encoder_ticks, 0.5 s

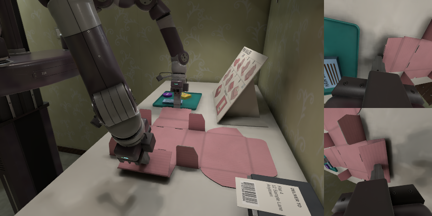R joints 10 48 37 72 50 40 -53, 469 -148 49, -1 50 -87, -1 -87 -50, 0. L joints 20 54 29 74 30 32 -46, 465 273 26, 0 -28 -96, 1 -96 28, 0. Torso joints 813. Base. Camera 647 -552 365, -27 89 -37, 96 28 -3
2160,2598,2467,2872,2614,2502,1440,0,2276,2661,2372,2895,2390,2415,1520,0,813,0,0,2048

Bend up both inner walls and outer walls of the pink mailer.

2149,2575,2430,2928,2429,2391,1607,0,2275,2661,2372,2896,2389,2415,1521,0,813,0,0,2048
